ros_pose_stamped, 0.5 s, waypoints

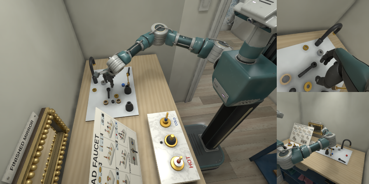R 680 -208 98, 1 1 -100, 48 -88 -1, 43, tips 15 18 124, 23 75 126, 6 76 125, -10 40 66, -22 39 59. Base. Camera 566 456 717, -7 -67 -74, -99 12 -2
pose: {position: {x: 0.6796, y: -0.2077, z: 0.0985}, orientation: {x: -0.969, y: -0.247, z: -0.006, w: 0.006}}
gripper: {position: 0.0431}
thumb: {thumb_x: 0.0154, thumb_y: 0.0177, thumb_z: 0.1243}
index: {index_x: 0.0235, index_y: 0.0755, index_z: 0.1255}
middle: {middle_x: 0.0059, middle_y: 0.0759, middle_z: 0.1248}
ring: {ring_x: -0.0099, ring_y: 0.0404, ring_z: 0.0663}
little: {little_x: -0.0217, little_y: 0.0394, little_z: 0.0593}
base: {forward: 0.0000, left: 0.0000, turn_left: 0.000}

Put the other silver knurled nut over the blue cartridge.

pose: {position: {x: 0.7401, y: -0.3116, z: 0.0603}, orientation: {x: -0.989, y: -0.147, z: -0.007, w: 0.006}}
gripper: {position: 0.0433}
thumb: {thumb_x: 0.0157, thumb_y: 0.0173, thumb_z: 0.1243}
index: {index_x: 0.0235, index_y: 0.0754, index_z: 0.1255}
middle: {middle_x: 0.0058, middle_y: 0.0760, middle_z: 0.1247}
ring: {ring_x: -0.0099, ring_y: 0.0404, ring_z: 0.0664}
little: {little_x: -0.0216, little_y: 0.0394, little_z: 0.0594}
